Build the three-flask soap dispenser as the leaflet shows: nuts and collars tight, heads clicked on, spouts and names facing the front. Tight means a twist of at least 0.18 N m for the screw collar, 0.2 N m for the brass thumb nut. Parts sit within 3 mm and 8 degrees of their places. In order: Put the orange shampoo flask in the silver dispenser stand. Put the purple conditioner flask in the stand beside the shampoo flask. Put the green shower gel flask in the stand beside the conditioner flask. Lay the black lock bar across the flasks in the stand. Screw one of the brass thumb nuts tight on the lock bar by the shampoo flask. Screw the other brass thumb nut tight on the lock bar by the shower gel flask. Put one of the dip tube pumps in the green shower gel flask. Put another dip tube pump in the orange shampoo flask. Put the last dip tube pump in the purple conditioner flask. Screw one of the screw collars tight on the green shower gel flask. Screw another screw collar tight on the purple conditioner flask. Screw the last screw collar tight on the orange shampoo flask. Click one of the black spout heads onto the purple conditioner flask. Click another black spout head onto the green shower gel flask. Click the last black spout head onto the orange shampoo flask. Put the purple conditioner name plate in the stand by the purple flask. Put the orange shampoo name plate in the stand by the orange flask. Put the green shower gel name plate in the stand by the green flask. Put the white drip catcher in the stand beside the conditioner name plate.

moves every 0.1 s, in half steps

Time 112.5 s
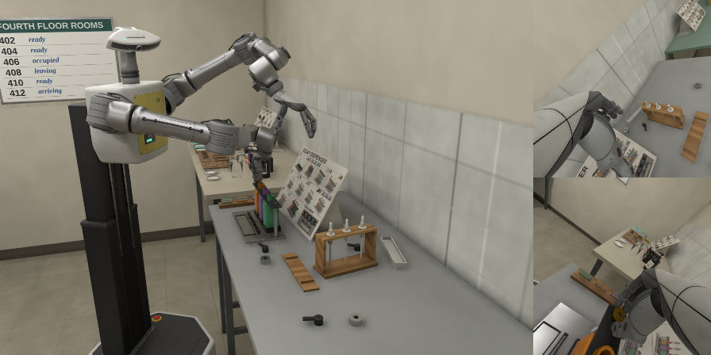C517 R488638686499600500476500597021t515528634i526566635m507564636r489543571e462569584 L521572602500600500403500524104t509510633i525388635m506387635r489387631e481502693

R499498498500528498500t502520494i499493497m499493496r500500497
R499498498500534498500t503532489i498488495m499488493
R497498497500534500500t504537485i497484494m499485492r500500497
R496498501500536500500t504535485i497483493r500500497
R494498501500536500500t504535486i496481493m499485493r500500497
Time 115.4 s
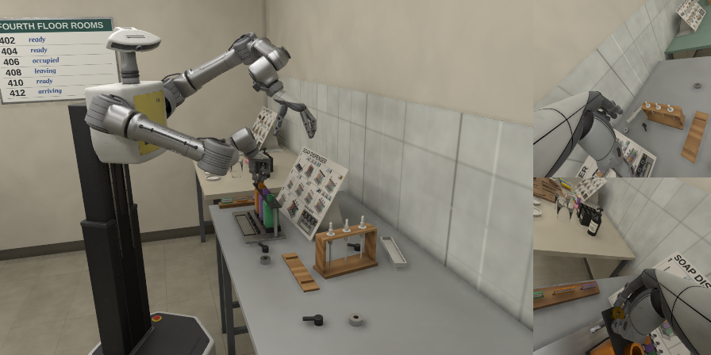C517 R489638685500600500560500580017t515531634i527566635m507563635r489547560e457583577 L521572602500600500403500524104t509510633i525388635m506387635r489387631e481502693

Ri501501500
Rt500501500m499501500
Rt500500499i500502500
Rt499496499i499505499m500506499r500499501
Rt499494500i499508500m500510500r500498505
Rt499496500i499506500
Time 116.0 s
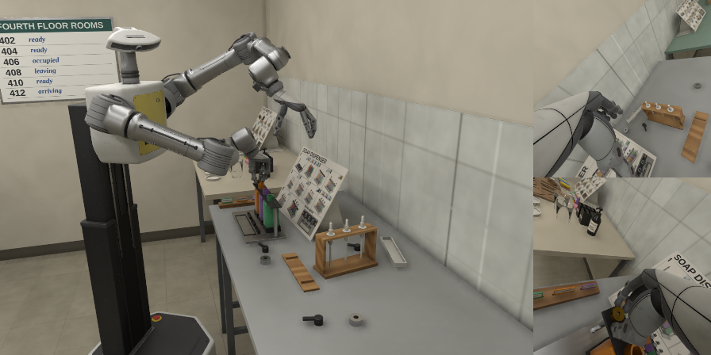C517 R489638685500600500560500580025t515527633i527570635m507567634r489547560e457584577 L521572602500600500403500524104t509510633i525388635m506387635r489387631e481502693

Rt500500501i499503501r500499506
Rr500499506
Rt500502500r500499505
Rr500499504
Rt500501500
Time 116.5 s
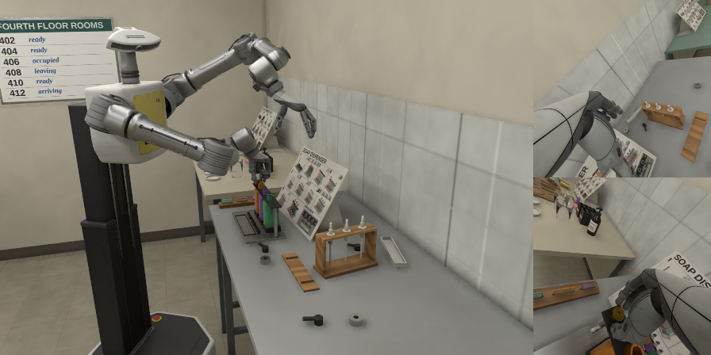C517 R489638685500600500561500580032t515526634i526574636m507574635r489544570e457584577 L521572602500600500403500524104t509510633i525388635m506387635r489387631e481502693

R495498503500486500500
R490498506500460500500
R490496506500442500500
R495496503502436500500
R498498500502438500500
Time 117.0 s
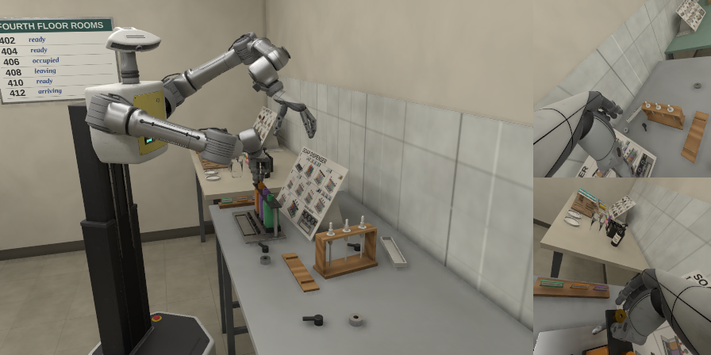C517 R487638686500600500528500596032t515526634i526574636m507574635r489544571e460573577 L521572602500600500403500524104t509510633i525388635m506387635r489387631e481502693

R499498498500438500500
R499498498500436500500
R498496500500436502500
R498496501501452502500
R495496503501478502500
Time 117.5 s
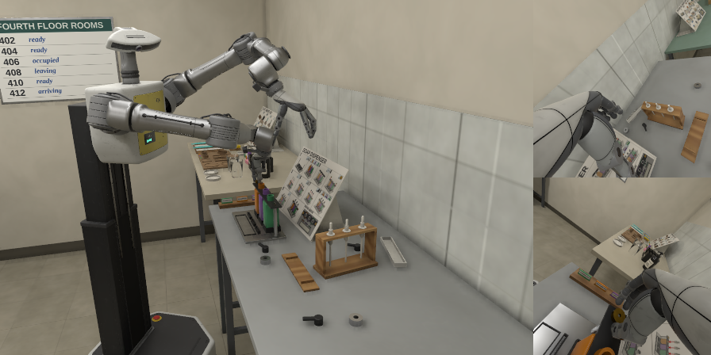C517 R488638686500600500474500597032t515527634i526574636m507574635r489544571e463566585 L521572602500600500403500524104t509510633i525388635m506387635r489387631e481502693

R496498499500494500500
hold
Rt500501500i500498500
Rt501505500i500495500m500497501
R499498498t501506500i500494500m500496500
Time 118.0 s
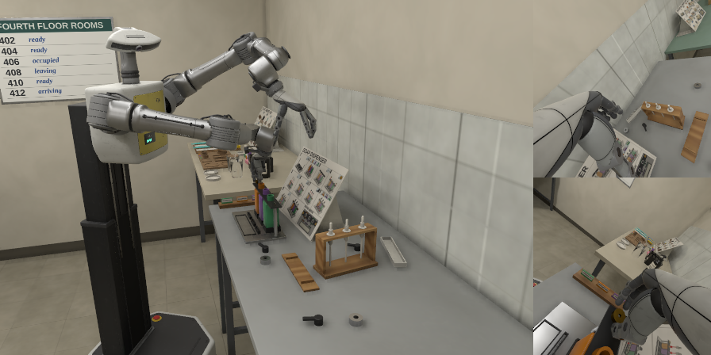C517 R487638686500600500472500596030t515527634i526572636m507574635r489544571e463566585 L521572602500600500403500524104t509510633i525388635m506387635r489387631e481502693

Rt500501500i500494500m500495500
Ri500494500m500494500
R496498499i500494500
Ri500493500m500495500
Ri499497500m500494500
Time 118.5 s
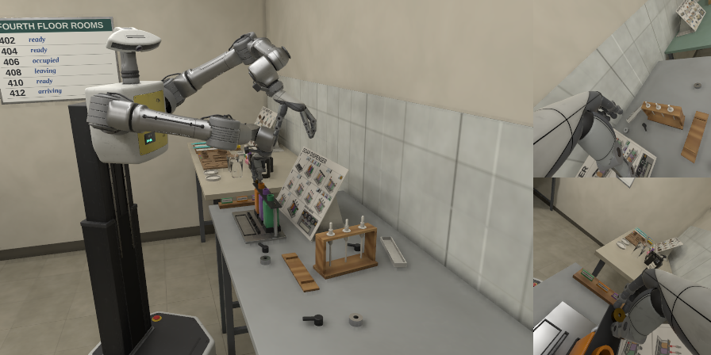C517 R488638686500600500472500596021t515527635i526564636m507566636r489544571e463566585 L521572602500600500403500524104t509510633i525388635m506387635r489387631e481502693

Ri499499499
R499498498500508500500t500503500i499497499m500499500
R499498498500524500500t502518495i498488496m500494496r500500499
R499498498500534500500t503531490i497482494m499487493r500500497
R499498498500536500500t505539484i495478491m499482490
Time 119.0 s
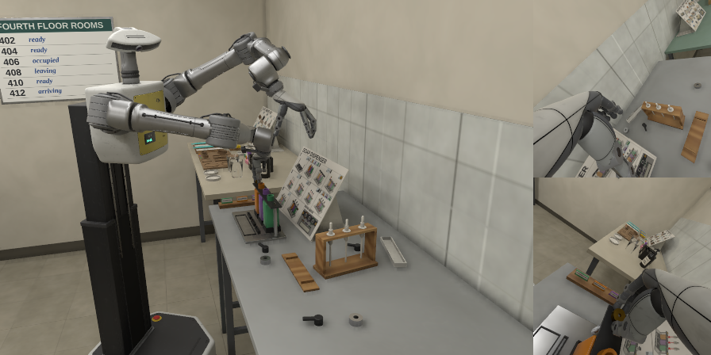C517 R488638686500600500486500599017t515530634i527562636m507564635r489544570e463564583 L521572602500600500403500524104t509510633i525388635m506387635r489387631e481502693

R499498498500536500500t504534487i495480492m499484492r500500497
R498498500500536498500t504537484i495477490m499483491r500500497
R497498497500538498500t504537484r500500497
R494498499500538500500t504537484m499485492r500500497
R494498501500536500500t504536484r500501497
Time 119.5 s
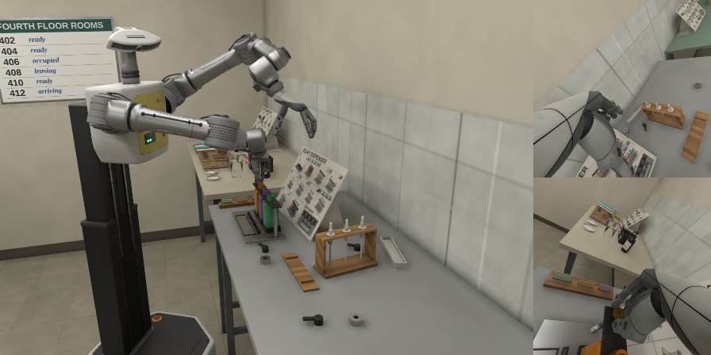C517 R488638685500600500520501598013t515532634i530562636m505560634r489544565e462566578 L522572602500600500403500524104t509510633i525388635m506387635r489387631e481502693

R492498500500536500500t504536485m501488494r500501497
R491498502500536498500t504535485r500501497
R493498502500536498500t503535485i490477489m500487493
R493498502500538500500t504535485r500501498e491536504
R493498502500538500500t504535485
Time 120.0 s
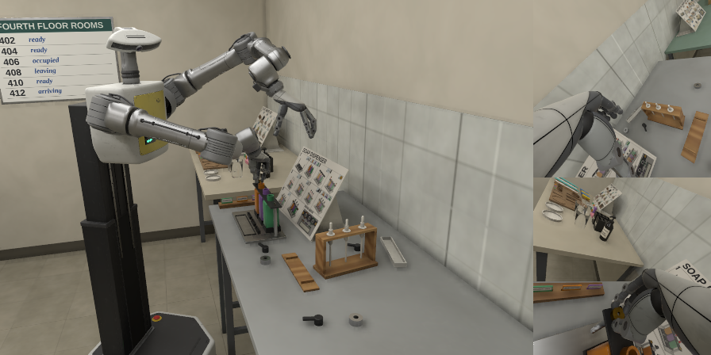C517 R488638685500600500550500586013t516532634i531561636m506562634r489545561e460576577 L521572602500600500403500524104t509510633i525388635m506387635r489387631e481502693

R493498502500528500500t504535485r500502499
R495498503500514500500t504535485
Rt504535485m500485492
Rt504536485m500484492
Rt504536485
R495498503t504536485 L496500499
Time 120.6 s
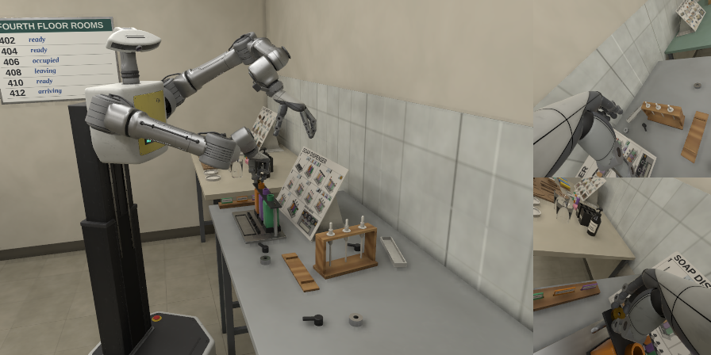C517 R488638685500600500561500580014t515532634i531560636m507563635r489547560e459579577 L521572602500600500403500524104t509510633i525388635m506387635r489387631e481502693

Rt505536484i490478489 L491504496495498503500
Rt505536485 L483510492487494509500
Rt505536485i490477489 L475518484479492518500
Rt505536485 L465524477471488524500e516530512
Rt505536485 L456528471463482532500e519538515
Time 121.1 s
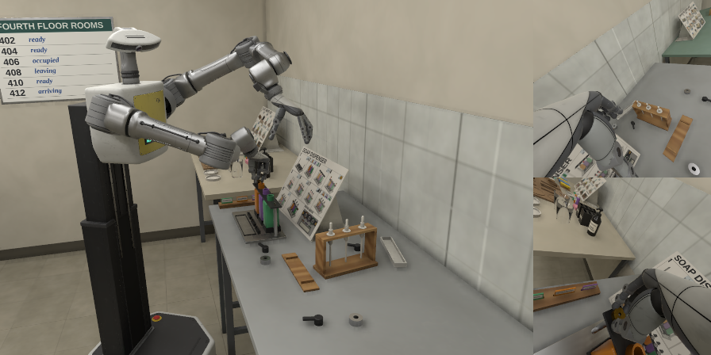C517 R488638685500600500561500579014t515531634i529561636m507563635r489547560e459579578 L516576598489598486402491519104t509510633i525388635m506387635r489387631e483506695

Rt505536485 L449526465457476539500e521546522
Rt505536485 L444522461451470548500e524556527
Rt505536485 L440514460447464557500e525564533
Rt505536485 L440504460444458569500e526576537
Rt505536485 L443492463442452578500e523580541
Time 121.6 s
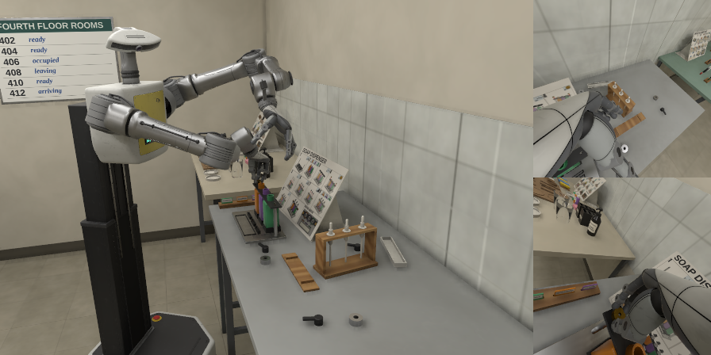C517 R488638685500600500561500579014t515531634i529560636m507563635r489547560e459579578 L501580585460568439412452503104t509510633i525388635m506387635r489387631e489519702

Rt505536485 L453480472441444588500e520584546
Rt505536485 L466466481443440599500e516592551
Rt505536485 L483456492442436609500e512598561
Rt505536485 L505448505444434620500
Rt506536485i491476489 L530438522443432630500
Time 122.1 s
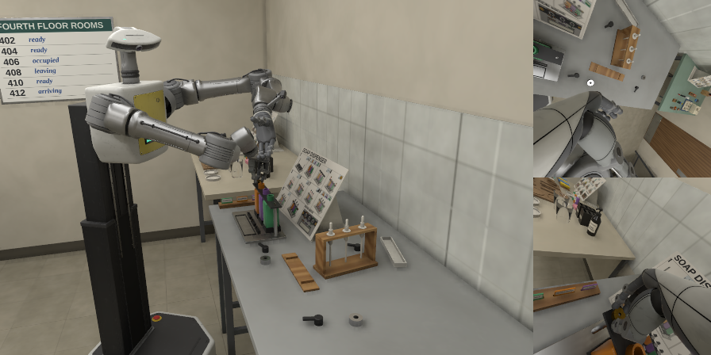C517 R488638685500600500561500579014t515531634i529560636m507563635r489547560e459579578 L496567579482491402485402512104t509510633i525388635m506387635r489387631e492539716

Rt506536484 L559426537438430641500
Rt506536484i491476488 L589414555434428649500
Rt506536484 L611410567434430642500
Rt506537484m499484492 L620414573438436627500e488536540
Rt506537484 L618426572442442609500e491522529
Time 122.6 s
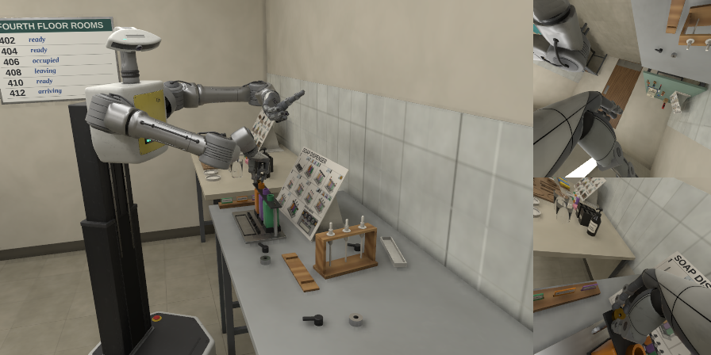C517 R488638685500600500561500579014t515531634i528560636m506563635r489547560e458579578 L524545595572477435557466575104t509510633i525388635m506387635r489387631e489551731

Rt506537484 L609444574451444597500e496502517
Rt506537484 L597460573457446590500e497490512
Rt506537484m500484492 L580482575464448586500e497484512
Rt506537484 L560498573470452581500e497480512
Rt506537484e500498500 L542518570474454580500e496482509
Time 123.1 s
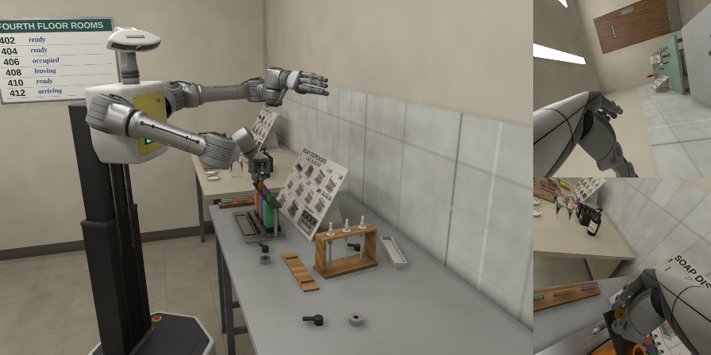C517 R488638685500600500561500579014t515531634i528560636m505563635r489547560e459579578 L550540617591534475513533593104t509510633i525388635m506387635r489387631e487547736

Rt506537484 L527532564478454579500e498482508
Rt506537484 L510546558483456576500e499486506
Rt506537484 L495554552486458573500
Rt506537484 L485558546489460571500
Rt506537484 L476558539490462567500
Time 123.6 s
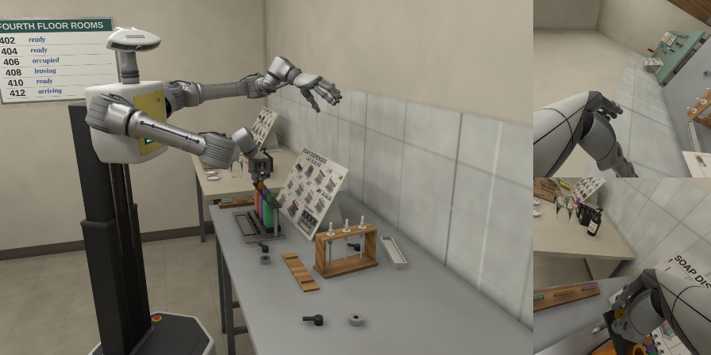C517 R488638686500600500561500579014t515531634i528560636m505563635r489547560e459579578 L551555634554584494452536580104t509510633i525388635m506387635r489387631e486543739

Rt506537484 L470556532493464560500
Rt506537484 L467552527497468553500
Rt506537484 L466542520499474547500
Rt505537484 L469534517501478539500e505510489
Rt505537484i492476488 L474524514501482529500e504510493
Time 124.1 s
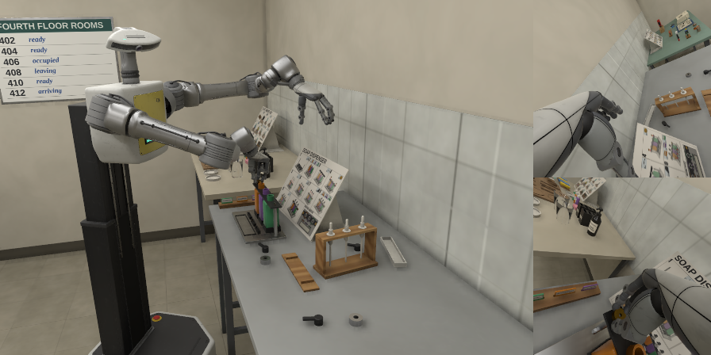C517 R488638685500600500561500579014t515531634i528560636m505563635r489547560e459579578 L542569641510599499421509561104t509510633i525388635m506387635r489387631e487544738

Rt505537484 L479516509501488521500
Rt505537484 L486508505501494513500
Rt505537484 L492502500
Rt505537484i493476488 L497498497502498500500
Rt505537484
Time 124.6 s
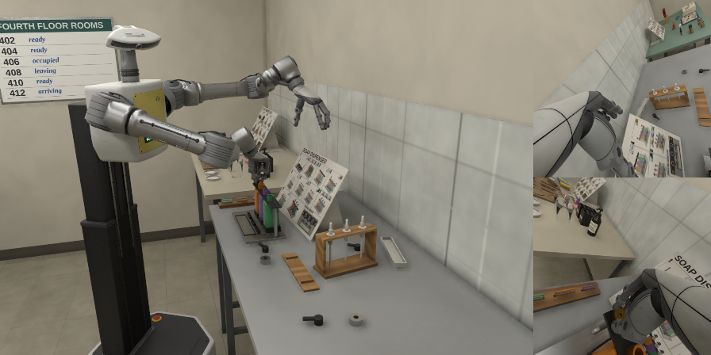C517 R488638686500600500561500579014t515531634i527560636m505563635r489547560e458579578 L538572643500600500417500556104t509510633i525388635m506387635r489387631e487544738

Rt505537484
Rt505537484
Rt505537484
Rt505537484 L497496497
Rt505537484 L495496497
Rt505537484
Rt505537484
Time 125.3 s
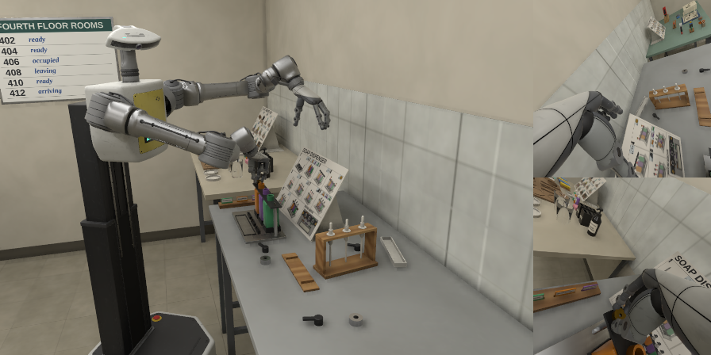C517 R488638686500600500561500579015t515531634i527560636m505563635r489547560e458579578 L538572642500600500417500556104t509510633i525388635m506387635r489387631e487544738

Rt504537484
Rt504537484
Rt502522493i496486494m500491496
Rt500502500i500499500m500499500
Rt500499500i500501500m500501500
hold
Rt500500499i499500499m500501499
Ri499500500m500501500
Rt500497499i499504499m500505500
Rt499495500i499511499m501510501r500498505
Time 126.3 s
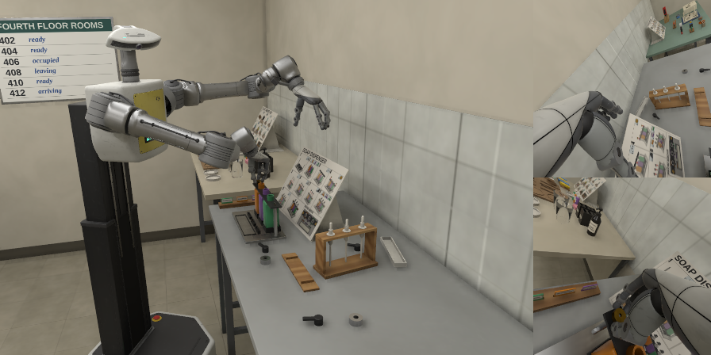C517 R488638686500600500561500579021t515527634i528564636m505566635r489547560e458578578 L538572642500600500417500556104t509510633i525388635m506387635r489387631e487544738

Rt499494500i500516498m501510500r500497507
Rt500498501i498511500r500497507
Rt500501500i499503500m501502500r500499506
Rt501503501i499498501r500499504
Rr500500503
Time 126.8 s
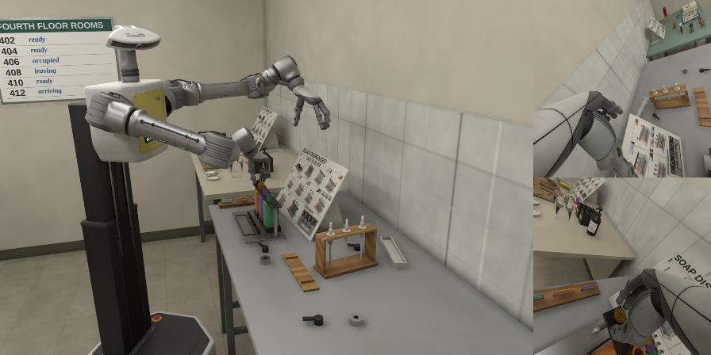C517 R488638685500600500561500579035t514524634i526576635m506576635r489544570e458578578 L538572642500600500417500556104t509510633i525388635m506387635r489387631e487544738

Rt500502500
Rr500500501
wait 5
R496498499
hold
hold
R497474497
R495448495
R495422488
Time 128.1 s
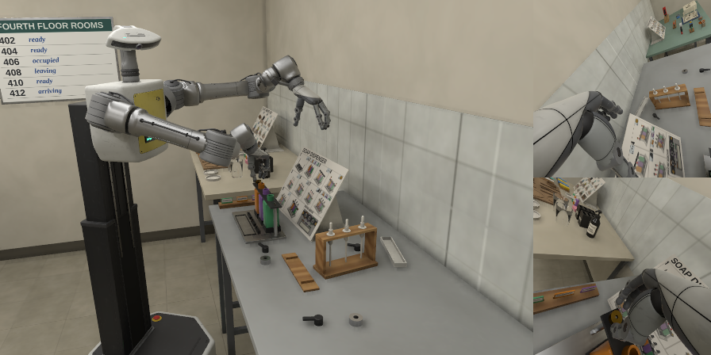C517 R488633685500600500561500579033t515526634i526575636m507575635r489543571e459575577 L538572642500600500417500556104t509510633i525388635m506387635r489387631e487544738

R494406482500502500500
R495390478e514420477
R494382476
R494378476500502500500
R494378476
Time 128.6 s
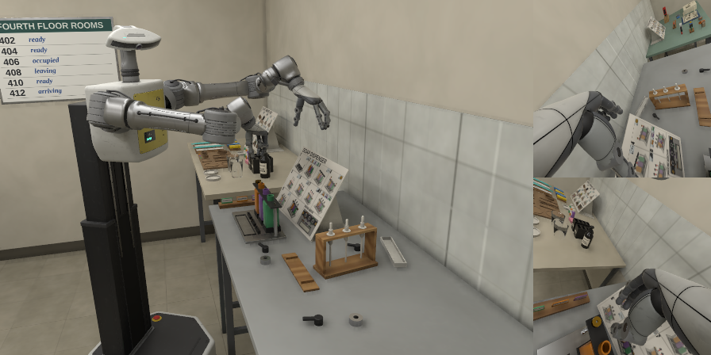C517 R487608681500600501562499579033t515526634i526575636m507575635r489543571e462556571 L538572642500600500417500556104t509510633i525388635m506387635r489387631e487544738

R494376476498502501500
R494376476498502501500
R494376476
R492378475500502500500e487412485
R493392478
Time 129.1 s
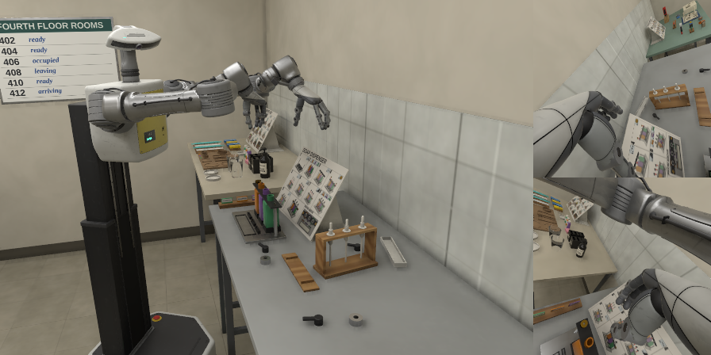C517 R486576674500600500563500577033t515526634i526575636m507575635r489543571e461533566 L538572642500600500417500556104t509510633i525388635m506387635r489387631e487544738

R495436486
R497478495
hold
hold
hold
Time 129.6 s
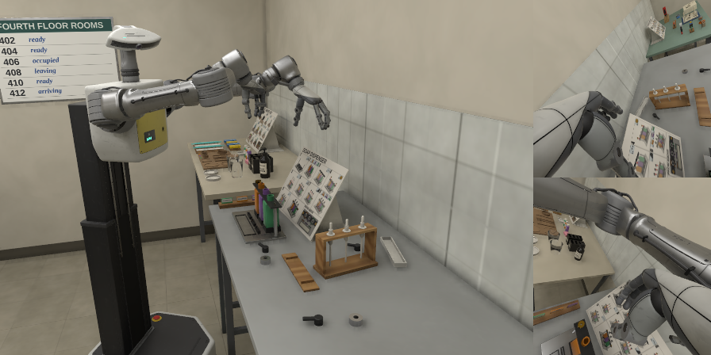C517 R486565672500600500564500577033t515526634i526575636m507575635r489543571e459528565 L538572642500600500417500556104t509510633i525388635m506387635r489387631e487544738

hold
hold
R495498497
hold
hold
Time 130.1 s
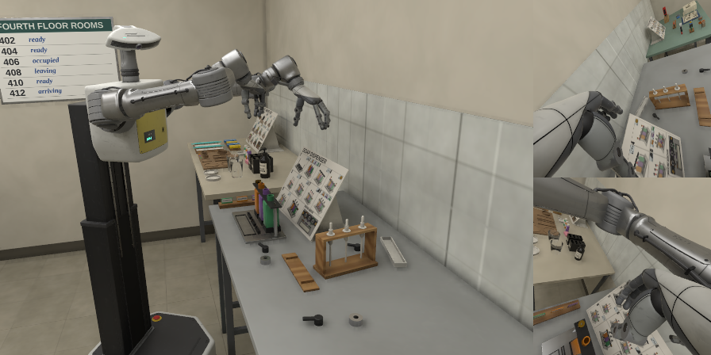C517 R485565672500600500564500577033t515526634i526575636m507575635r489543571e459528565 L538572642500600500417500556104t509510633i525388635m506387635r489387631e487544738

hold
hold
Lr500509501
Lr499540495
Li501500500r500566467
Lr500557446
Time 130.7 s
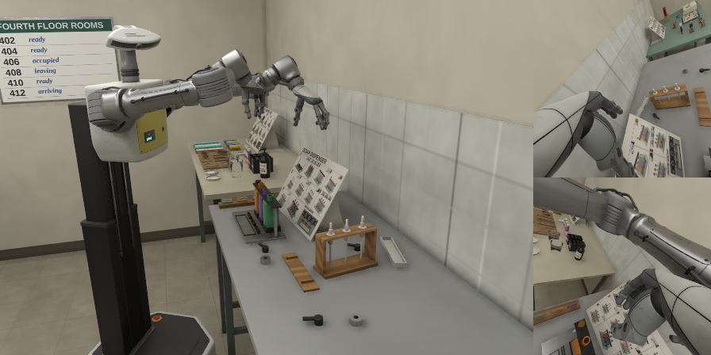C517 R485565672500600500564500577033t515526634i526575636m507575635r489543571e459528565 L538572642500600500417500556104t509510633i525388635m506387635r487429624e487544738

Lr502528451
Lr501505474
Lr501499490
Lr500500495
R493496486500502500500 L500498510t501495501i500504501m500504500
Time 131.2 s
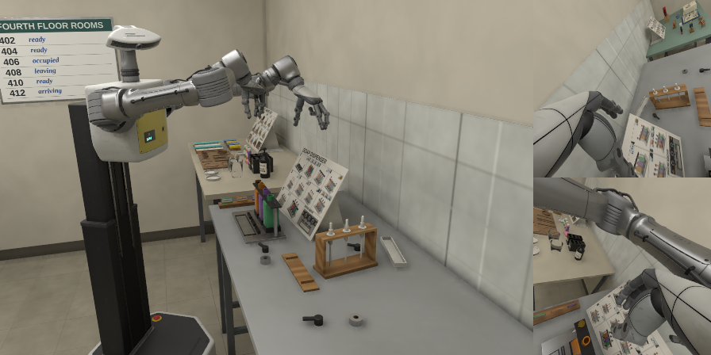C517 R485565672500600500564500577033t515526634i526575636m507575635r489543571e459528565 L538572642500600500417500556104t509510633i526388635m506387635r489456573e487544738

R490492465500504500500 L509498531t501491501i500508501m500507500
R486486439500506500500 L521496555t502489500i500510500m500510500r500500499
R484482414500508500500 L530496578t502490500i500510500m500510500
R480478396500510500500 L539498594500498500500t502491500i500509499m500511500
R479478386500512502500 L542498605t502490500i500510500m500511500
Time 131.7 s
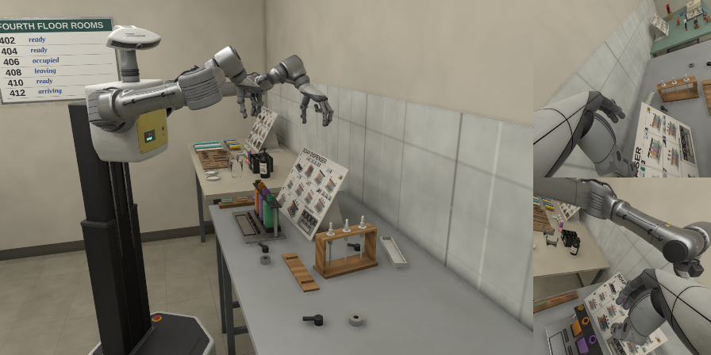C517 R482561652501600501569499572033t515526634i526575636m507575635r489543571e453527548 L547572662500600500417500555075t511494634i526404635m506403635r489457571e482544749

R480478382500512502500 L545498610t501495500i500504500m500505500
R478478379498510501500 L546496612500498498500t501496500i500504500m500505500e469494550
R478476379498510501500 L544498612t500497500m500502500e471490542
R478476379500512502500e412490412 L544498612500498500500t501484499i499509500m500508499r500500498
R478476379500512502500e405488417 L545498610500498500500t500499500i500502500m500502500r501500500
